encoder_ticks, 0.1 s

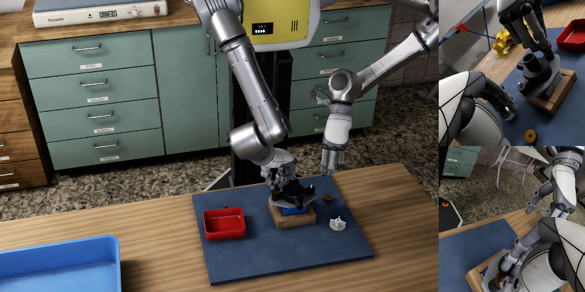R joints 107 24 -144 73 -161 -53 -125, 606 -99 142, 0 1 -100, -47 88 0, 6, tips 17 39 134, 25 62 135, 7 59 134, -11 43 71. L joints 89 47 -124 126 14 -53 115, 536 70 133, 0 0 -100, -93 38 0, 53, tips 13 -16 134, 25 -85 135, 7 -85 135, -11 -43 71. Torso joints 741. Base. Camera 1642 -365 1061, -80 9 -59, 13 99 -3
3271,2326,411,2877,220,1447,626,6,17,39,134,25,62,135,7,59,134,-11,43,71,3066,2583,641,3486,2212,1444,3358,53,13,-16,134,25,-85,135,7,-85,135,-11,-43,71,741,0,0,2048

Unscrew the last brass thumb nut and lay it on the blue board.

3264,2321,411,2866,214,1438,625,6,16,41,134,26,63,136,7,65,137,-11,43,70,3066,2583,641,3486,2213,1446,3358,53,13,-16,134,25,-85,135,7,-85,135,-11,-44,71,741,0,0,2048
